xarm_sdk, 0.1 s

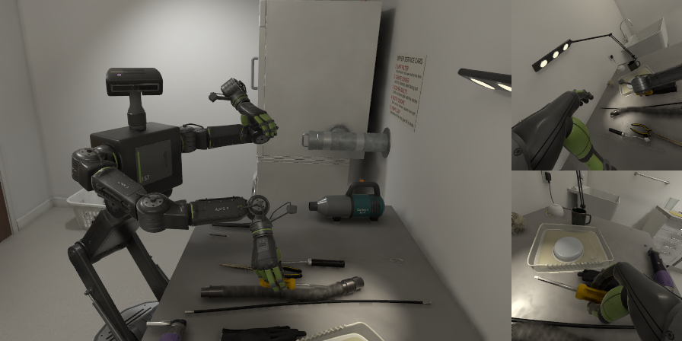R 689 -80 110, 35 17 -92, 42 -91 -1, 23, tips 14 27 124, 23 66 125, 6 65 125, -10 43 56, -22 41 51. L 416 183 429, 29 -9 -95, -92 25 -31, 96, tips 15 26 116, 21 -119 116, 4 -120 117, -12 -120 113, -28 -115 94. Base. Camera 1112 -862 747, -52 79 -33, 83 56 2
right.set_servo_cartesian([688.7, -80.3, 110.1, -179.3, -22.8, 24.4])
right.set_gripper_position(205)
right.move_thumb(14.4, 27.2, 124.2)
right.move_index(23.0, 65.7, 125.3)
right.move_middle(6.1, 65.0, 125.4)
right.move_ring(-10.3, 43.0, 56.1)
right.move_little(-21.9, 41.4, 50.8)
left.set_servo_cartesian([416.4, 183.0, 429.2, -162.2, -0.5, -105.7])
left.set_gripper_position(850)
left.move_thumb(15.1, 25.7, 115.5)
left.move_index(21.5, -119.2, 116.3)
left.move_middle(4.3, -120.2, 117.2)
left.move_ring(-12.1, -120.3, 112.9)
left.move_little(-28.3, -115.2, 94.0)
base.move(0.0, 0.0, 0.0)

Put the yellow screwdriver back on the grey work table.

right.set_servo_cartesian([688.6, -82.6, 83.1, -179.3, -22.8, 24.1])
right.set_gripper_position(69)
right.move_thumb(17.2, 58.1, 112.2)
right.move_index(21.1, 49.7, 120.2)
right.move_middle(5.2, 50.7, 119.4)
left.set_servo_cartesian([416.6, 182.9, 429.1, -162.2, -0.5, -105.7])
left.move_thumb(15.2, 25.8, 115.5)
left.move_ring(-12.0, -119.4, 113.5)
left.move_little(-28.7, -116.8, 92.5)
base.move(-0.2, 0.0, 0.0)
